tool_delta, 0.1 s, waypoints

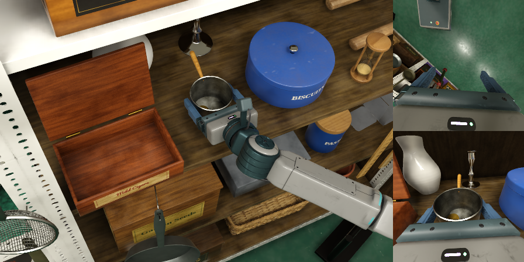R 69 859 627, -43 25 87, 90 0 44, 93. L -96 624 -410, 0 100 0, -35 0 -94, 110. Camera 905, 4 85 53, 100 -5 0

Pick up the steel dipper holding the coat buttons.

R514500496499500500490 L500500500
